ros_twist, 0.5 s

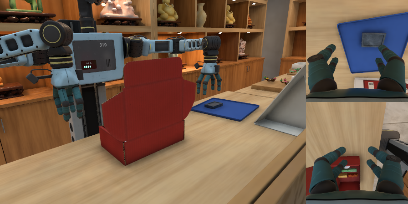R 432 -225 151, 0 0 -100, -100 0 0, 50, tips 18 -33 131, 19 33 131, -19 33 131, -19 -33 131. L 422 438 107, 0 -1 -100, -3 100 -1, 98, tips 18 57 131, 19 -57 131, -19 -57 131, -19 57 131. Base. Camera 1047 -365 342, -77 57 -28, 60 80 -4

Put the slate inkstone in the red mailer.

right_twist: {linear: {x: 0.000, y: 0.001, z: 0.000}, angular: {x: 0.00, y: 0.00, z: 0.00}}
right_gripper: {position: 0.050}
right_thumb: {thumb_x: 0.000, thumb_y: 0.000, thumb_z: 0.000}
right_index: {index_x: 0.000, index_y: 0.000, index_z: 0.000}
right_middle: {middle_x: 0.000, middle_y: 0.000, middle_z: 0.000}
right_ring: {ring_x: 0.000, ring_y: 0.000, ring_z: 0.000}
left_twist: {linear: {x: -0.016, y: 0.077, z: -0.045}, angular: {x: 0.00, y: 0.00, z: 0.00}}
left_gripper: {position: 0.098}
left_thumb: {thumb_x: 0.000, thumb_y: 0.000, thumb_z: 0.000}
left_index: {index_x: 0.000, index_y: 0.000, index_z: 0.000}
left_middle: {middle_x: 0.000, middle_y: 0.000, middle_z: 0.000}
left_ring: {ring_x: 0.000, ring_y: 0.000, ring_z: 0.000}
cmd_vel: {linear: {x: 0.000, y: 0.000}, angular: {z: 0.000}}
